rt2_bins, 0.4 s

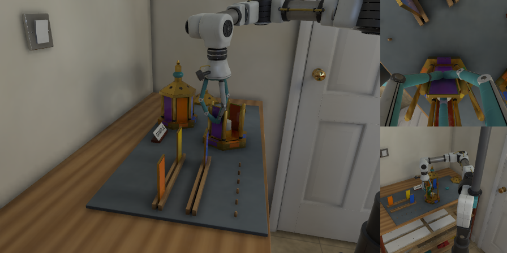R 437 -406 106, -7 -2 -100, -15 -99 4, 3, tips 0 -7 199, 5 2 198, -9 5 199. Base. Camera 915 326 441, -42 -82 -38, -89 45 2

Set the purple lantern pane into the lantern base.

0 130 128 128 128 128 128 255 128 128 128 128 128 129 128 128 128 128 128 128
